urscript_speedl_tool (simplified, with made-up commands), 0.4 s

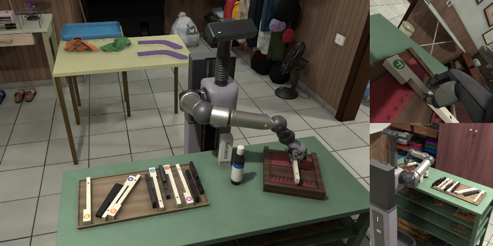R 479 872 1045, 3 100 -1, 98 -3 -21, 9, tips 13 28 104, 20 50 105, 5 50 105, -9 36 47. Base. Camera 945, 1 55 83, 100 -2 0

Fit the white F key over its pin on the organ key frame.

speedl(in_tool([-0.001, -0.003, 0.025, -0.01, 0.02, 0.00]), a=5)
rq_move(255)
set_thumb([0.000, 0.000, 0.000])
set_index([0.000, 0.000, 0.000])
set_middle([0.000, 0.000, 0.000])
set_ring([0.000, 0.000, 0.000])
set_base([0.000, 0.000, 0.000])
